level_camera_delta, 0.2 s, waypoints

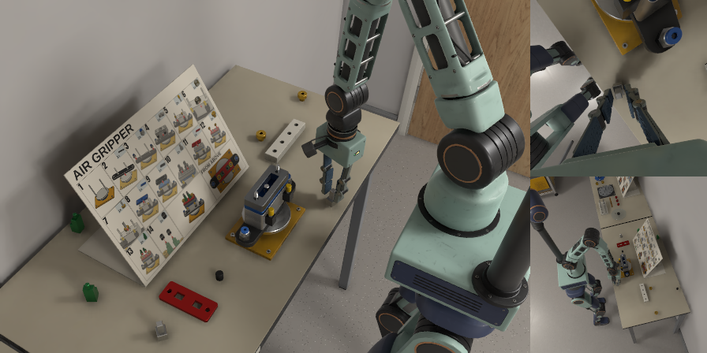R 176 1006 931, 0 100 0, -69 0 72, 26. Base. Camera 1054, 1 72 69, 100 -1 0

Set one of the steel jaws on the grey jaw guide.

R500500500500500500474 B500501500
